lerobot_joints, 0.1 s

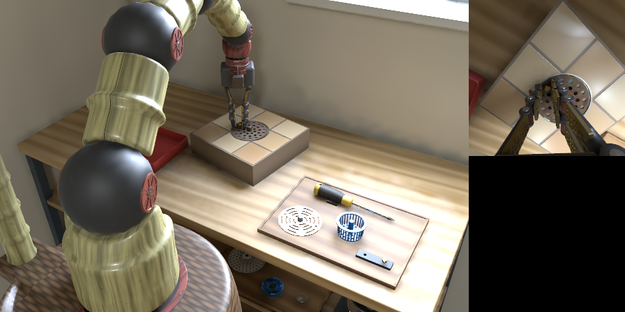R joints -22 52 23 52 1 52 166, 743 284 90, 0 1 -100, 58 -81 -1, 17. Torso joints 322. Base. Camera -290 -450 849, 66 48 -57, 57 -82 -3
{"j1.pos": -21.5, "j2.pos": 52.0, "j3.pos": 23.0, "j4.pos": 51.9, "j5.pos": 0.5, "j6.pos": 52.5, "j7.pos": 165.6, "grip.pos": 13, "t1.pos": 321.7, "forward.pos": 0.0, "left.pos": 0.0, "turn_left.pos": 0.0}

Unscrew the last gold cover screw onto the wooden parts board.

{"j1.pos": -21.6, "j2.pos": 52.3, "j3.pos": 22.9, "j4.pos": 51.7, "j5.pos": 0.5, "j6.pos": 52.6, "j7.pos": 163.2, "grip.pos": 6, "t1.pos": 321.7, "forward.pos": 0.0, "left.pos": 0.0, "turn_left.pos": 0.0}
